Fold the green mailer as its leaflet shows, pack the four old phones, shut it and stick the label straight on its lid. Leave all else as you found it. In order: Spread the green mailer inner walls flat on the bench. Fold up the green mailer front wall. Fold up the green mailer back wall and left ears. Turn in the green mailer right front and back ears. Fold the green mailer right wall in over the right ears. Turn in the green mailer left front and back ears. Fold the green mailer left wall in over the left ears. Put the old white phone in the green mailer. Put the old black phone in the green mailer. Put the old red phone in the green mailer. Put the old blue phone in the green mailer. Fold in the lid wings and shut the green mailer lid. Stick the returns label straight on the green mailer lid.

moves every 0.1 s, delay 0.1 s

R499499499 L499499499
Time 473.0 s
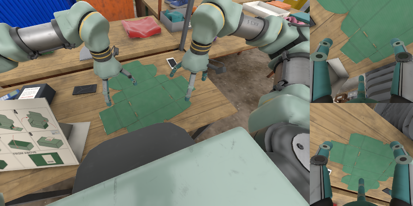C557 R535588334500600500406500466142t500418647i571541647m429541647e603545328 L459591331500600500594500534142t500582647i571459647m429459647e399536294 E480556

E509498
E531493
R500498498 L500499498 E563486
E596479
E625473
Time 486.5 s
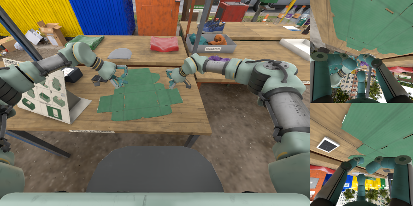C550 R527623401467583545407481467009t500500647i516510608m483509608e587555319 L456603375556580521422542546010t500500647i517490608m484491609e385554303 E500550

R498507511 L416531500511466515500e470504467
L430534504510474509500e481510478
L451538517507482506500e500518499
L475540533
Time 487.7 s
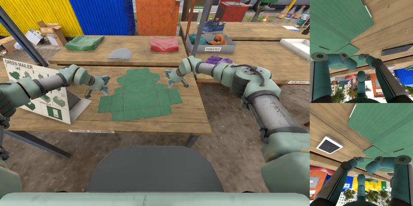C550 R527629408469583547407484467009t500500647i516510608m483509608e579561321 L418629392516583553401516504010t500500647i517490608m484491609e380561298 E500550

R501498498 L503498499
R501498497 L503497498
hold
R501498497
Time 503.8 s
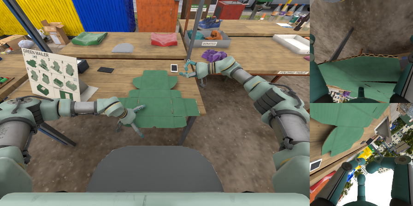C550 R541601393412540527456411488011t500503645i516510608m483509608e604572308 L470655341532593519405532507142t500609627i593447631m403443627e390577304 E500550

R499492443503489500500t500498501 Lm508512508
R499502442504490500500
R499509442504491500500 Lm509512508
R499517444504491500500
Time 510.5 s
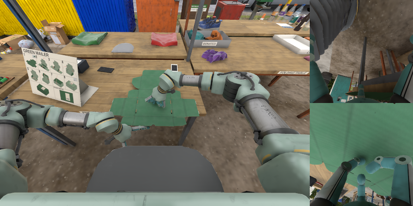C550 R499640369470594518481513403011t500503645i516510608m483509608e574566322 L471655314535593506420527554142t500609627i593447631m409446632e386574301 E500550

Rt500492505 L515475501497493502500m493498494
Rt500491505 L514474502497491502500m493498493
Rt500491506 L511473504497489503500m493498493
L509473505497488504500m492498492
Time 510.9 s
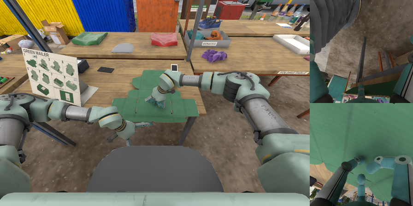C550 R499640369469594518481513403011t500502645i516510608m483509608e574566322 L474648314533594505415526546142t500609627i593447631m408446631e388572304 E500550

Rt500490506 L507473509497488506500e516481517
Rt500489506 L505475512498488508500m493498493e519478519
L504478517499491509500m492497492
Rt500488506 L502481520499494509500
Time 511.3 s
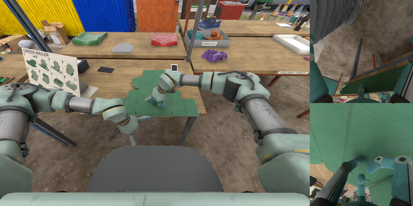C550 R499640369469593518481513403011t500502646i516510608m483509608e574566322 L476640317524597506408520534142t500609627i593447631m407446631e394566309 E500550

L500484524499497508500m490496491
L500488526499498507500
Rt500488506 L500492528499499507500m490497491
Rt500487506 L500495527498499506500m492498492
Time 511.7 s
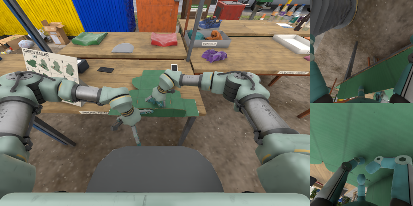C550 R499640369469593518481512403010t500502646i516510608m483509608e574566323 L476635325514599506405511531142t500609627i593447631m403444628e400559315 E500550

L500498524498499506500m494499494
L500500520498499505500m497500497
Rt500487507 L500501513m498501498
L499501504500499501500m498501498
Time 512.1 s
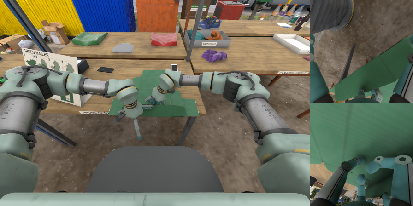C550 R499640369469593518481512403010t500501646i516510608m483509608e574566322 L476635332507600503405505531142t500609627i593447631m401443625e405557318 E500550

L499501485502499496500m498501496
L499502466503499491500m497500495e477510487
Rt500487506 L499509455502500487500m497500495
Rt500486507 L496515454501502485500m498500495
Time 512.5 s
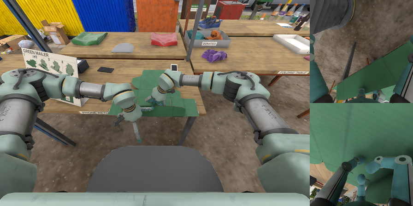C550 R499640369469593518481512403010t500501646i516510608m483509608e574566322 L476635326513599506405510531142t500609627i593447631m402444626e402558316 E500550

L481516461501505487500m498499494
L464511469501508490500m497499493
Rt500486506 L447502479501506494500m496499492e444494450
L440494485500504497500m502501501
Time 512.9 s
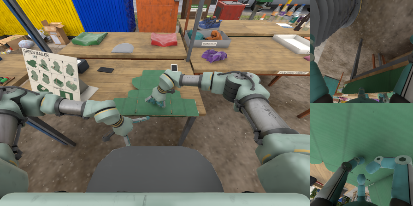C550 R499640369469593518481512403010t500501647i516510608m483509608e574566322 L466640312529595506411524538142t500609627i593447631m400443625e382565300 E500550

L437489490m504501503
L436488493498501500500m504501503
L436490501495501500500
L437491511492502499500
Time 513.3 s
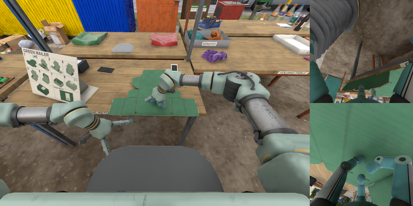C550 R499640369469594518481513403010t500500646i516510608m483509608e575566323 L446636310530595505412526540142t500609627i593447631m407446632e369560284 E500550

L439492521489504498500
Rt500488506 L445492526488505497500
L463493520491504498500e500492501
Rt500489506 L483496510e502494505
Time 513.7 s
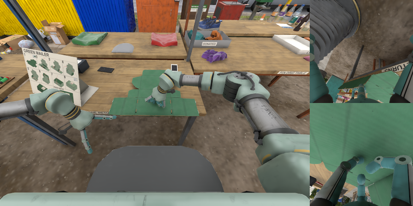C550 R499640369469594518481513403010t500499647i516510608m483509608e575566323 L425634317533594492414533539142t500609627i593447631m408447633e362555272 E500550

L497498502
hold
hold
hold
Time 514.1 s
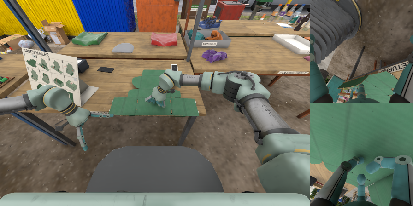C550 R499640369469593518481513403010t500499647i516510608m483509608e575566323 L423633318533594489415534539142t500609627i593447631m408447633e362553273 E500550

Rt500490505
L501499501
L502499501
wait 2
Rt500491505 L501500500
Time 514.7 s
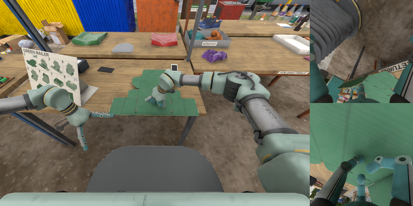C550 R499640369469593518481513403010t500499647i516510608m483509608e575566323 L423633318533594489415534539142t500609627i593447631m408447633e362553273 E500550

hold
hold
R502503496
R504491496e501491501
R512473497t500492504e511479500
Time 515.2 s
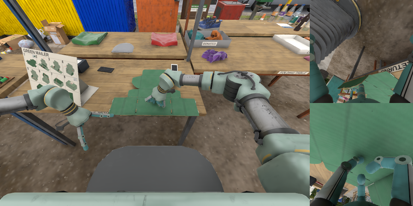C550 R499639368470594518481512403011t500498648i516510608m483509608e575565322 L423634318533594489415534539142t500609627i593447631m408447633e362553273 E500550

R523454500499501501500t500494503e522469498 L503497501500499501500
R536446504497506508500t500505497 L515489508500494504500
R547450510493511515500t500508496 L528480516499488509500
R555464518490517523500t500507496 L539474523499484512500
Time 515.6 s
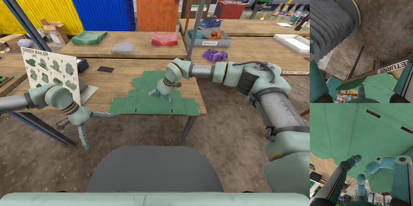C550 R508625368466593516477509403013t500494650i516510608m483509608e583556320 L426632319531595490412532536142t500609627i593447631m408447633e363553273 E500550

R558475524488520528500t500504498 L542474526499483513500
R559483526487522530500 L542475527499484512500
R558484526487522531500 L541479525499485511500
R553485525488523531500 L542488521499488509500
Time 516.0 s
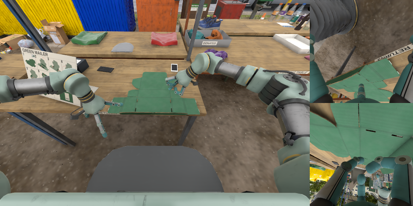C550 R526615377441579515455483412009t500500647i516510608m483509608e600561311 L439623328517598494403518517142t500609627i593447631m408447633e372548289 E500550

R549488524488523531500 L542498518500492506500
R539492524487523531500 L542507513500496503500e540502537
R531496524487523531500 L539514511
R521500523487523531500 L533521508
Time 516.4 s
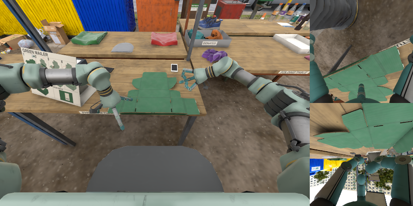C550 R542612386420555524445451432009t500500647i516510608m483509608e608572304 L454623335510599494401511507142t500609627i593447631m408447633e386547304 E500550

R515504522487523531500 L524528505
R510506521488523531500 L514531503
R506505521488523531500 L506532501
R505506521488523530500 L501532499
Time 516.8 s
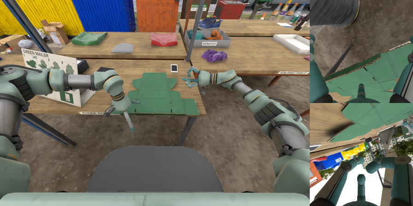C550 R548613395413528542454422457009t500500647i516510608m483509608e606583301 L462634337511599494401511507142t500609627i593447631m408447633e395553311 E500550

R504506521487523530500 L499530499500500500500
R504506521487523531500 L499526499
R504506520488522529500 L499521499
R504504513492515520500 L499518498
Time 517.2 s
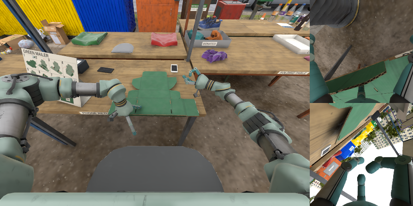C550 R550615404422505563479404481009t500500647i516510608m483509608e601595298 L462645337511599494401511507142t500609627i593447631m408447633e397560312 E500550

R502501505496508510500 L499516498m495497494
L499514498m496498495
Lm498500497
Lm501502500
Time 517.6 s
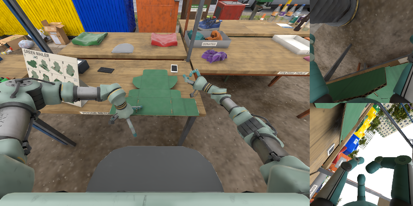C550 R552616407429498570490401487009t500500647i516510608m483509608e597601297 L462649338513599497401513508142t500609627i593447631m401441624e396564311 E500550

Lm502503501
Lm503504501
R499498499 Lm502504500
Lm501503499
R499497499 Lm500503498
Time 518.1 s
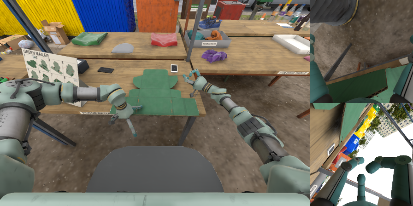C550 R551616407429498570490401487009t500500647i516510608m483509608e597601297 L462649338513599498401513508142t500609627i593447631m400441623e396564311 E500550

R499497498 Lm499502497
Lm499502496
Lm499502496
Lm499501496
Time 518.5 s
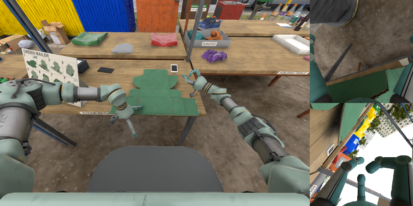C550 R551616407429498570490401487009t500500647i516510608m483509608e597601297 L462650338512599497401513508142t500609627i593447631m397441621e396565311 E500550

Lm499501496
Lm499501496
Rt500493502 Lm499501496
Rt500489503 Lm500501496
Rt500489502 Lm500501496
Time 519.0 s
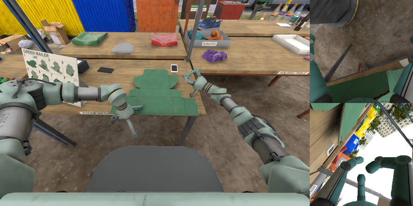C550 R551616407429498570490401487012t500496648i516510608m483509608e597601297 L462650338512599496401512508142t500609627i593447631m395440618e397565311 E500550

Rt500489502 Lm500501497
Rt500478506 Lm500501497
Rt500471506 Lm500501497
Rt500473504 Lm500501497
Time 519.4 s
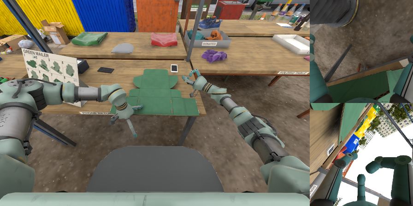C550 R551616407429498570490401487026t500475654i516510608m483509608e598601296 L462650338512599496401512508142t500609627i593447631m395440618e397565311 E500550

Rt500478500 Lm500501497
Rt500481498 Lm500500497
Rt500482497 Lm500500497
Rt500482496 Lm500500497
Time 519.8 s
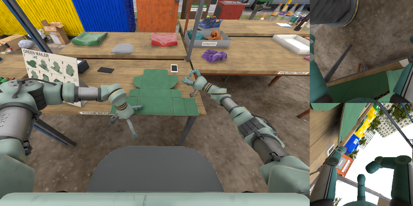C550 R551616407429498570490401487046t500445655i516510608m483509608e598601296 L462650338512599496401512508142t500609627i593447631m395440617e397565311 E500550

Rt500482495 Lm500501497
Rt500483494 Lm500501497
Rt500488495 Lm500501497
Lm500501497
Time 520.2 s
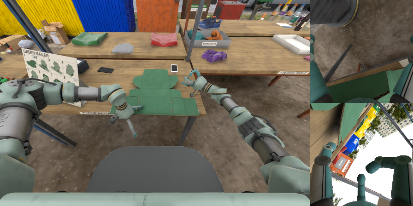C550 R551616407429498570490401487061t500423648i516510608m483509608e598601296 L462650338512599496401512508142t500609627i593447631m395440617e397565311 E500550

Rt500497499 Lm500501497
Lm500501497
Lm500501497
Lm500501497
Lm500500497
Lm501500497
Lm501500497
R499500499 Lm500501497
R494509503 Lm500501497
R488517508500501500500e476506513 Lm500501497
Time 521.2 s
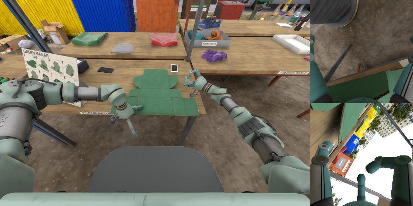C550 R551616407429498570490401487064t500418646i516510608m483509608e597601296 L462650338512599496401512508142t500609627i593447631m395439617e397565311 E500550

R480516509 Lm500501497e505499504
R476509507 Lm500501497
R474502503 Lm500501497
R475500501 Lm500501497
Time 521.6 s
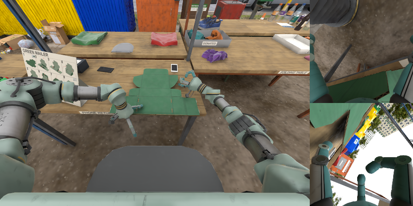C550 R545620410429498571490401487064t500418646i516510608m483509608e590602300 L462649337512599496401512508142t500609627i593447631m395439617e397563311 E500550

R475499500 Lm500501497
R477496500500499500500 Lm500501497
R482486498502496502500 Lm500501497
R490475495503493503500 Lm500501497
